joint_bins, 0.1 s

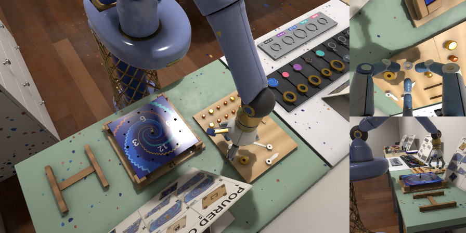R joints 2 52 7 87 -8 41 -114, 589 30 36, 1 0 -100, -54 84 0, 34, tips 0 -25 133, 21 13 132, -22 13 132. Torso joints 586. Base. Camera 721 -294 715, -41 29 -86, 55 83 1

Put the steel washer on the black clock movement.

128 131 128 128 127 126 128 62 128 128 128 128 128 128 128 128 128 128 128 128 128
